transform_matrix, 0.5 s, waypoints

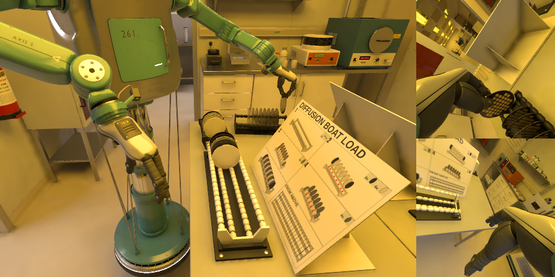R 487 -274 213, 0 0 -100, 100 0 0, 96, tips 15 -12 123, 21 106 124, 4 106 125. L 437 500 193, -2 18 -98, -80 -59 -9, 0, tips 15 -41 123, 22 -52 125, 4 -52 125. Base. Camera 818 -456 517, -57 65 -50, 75 66 1
right matrix: 0.000 1.000 0.000 0.487 1.000 0.000 0.000 -0.274 0.000 0.000 -1.000 0.213; gripper: 0.096; thumb: 0.015 -0.012 0.123; index: 0.021 0.106 0.124; middle: 0.004 0.106 0.125
left matrix: 0.596 -0.803 -0.020 0.437 -0.788 -0.589 0.180 0.500 -0.156 -0.092 -0.983 0.193; gripper: 0.000; thumb: 0.015 -0.041 0.123; index: 0.022 -0.052 0.125; middle: 0.004 -0.052 0.125
base: 0.000 0.000 0.000

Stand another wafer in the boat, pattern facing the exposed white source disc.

right matrix: 0.001 1.000 0.000 0.487 1.000 -0.001 0.000 -0.274 0.000 0.000 -1.000 0.212
left matrix: 0.326 -0.945 0.033 0.462 -0.932 -0.315 0.181 0.402 -0.161 -0.089 -0.983 0.242; thumb: 0.016 -0.049 0.121; index: 0.021 -0.047 0.123; middle: 0.004 -0.049 0.124
